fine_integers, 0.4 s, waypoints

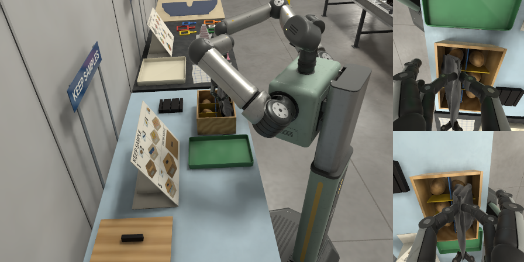R 570 -197 189, -2 -1 -100, -81 -58 2, 0, tips 0 -6 142, 23 78 145, 0 11 144, -23 89 140. L 468 -52 189, -2 -3 -100, 82 58 -3, 0, tips 0 9 143, 23 -77 145, 0 -9 144, -23 -77 145. Base. Camera -295 1127 1052, 50 -62 -60, -81 -59 -5
56979,-19723,18933,27757,-14263,-218,0,0,-587,14216,2303,7792,14538,0,1085,14378,-2303,8860,14033,46835,-5218,18851,-14402,-27824,518,27,0,876,14341,2303,-7745,14535,0,-921,14448,-2303,-7730,14476,0,0,0

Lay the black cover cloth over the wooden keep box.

60782,-17090,15043,27215,-14100,-590,0,0,1782,12688,2303,7834,14515,0,-2554,11908,-2303,8822,14021,50566,-2471,14936,-14245,-27554,1395,0,0,-1771,12693,2303,-7738,14541,0,2889,11786,-2303,-7738,14469,2,-9,-4
